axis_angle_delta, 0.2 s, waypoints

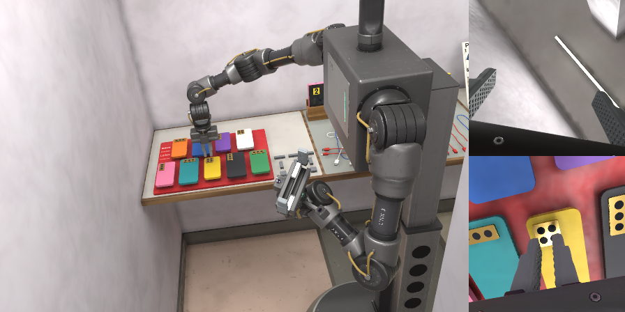R 560 -484 913, 0 0 -100, -100 3 0, 14. L 320 329 1370, 6 55 83, -52 -69 50, 110. Base. Camera 425 1081 1972, 1 -82 -57, -99 7 -13

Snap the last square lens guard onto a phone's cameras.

right position: -0.3 0.1 4.9; rotation: -0.10 0.88 0.46 0.1; gripper: 5.4
left position: -0.1 0.0 0.0; rotation: -0.08 -0.99 0.06 0.1
base: 0.0 0.0 0.0
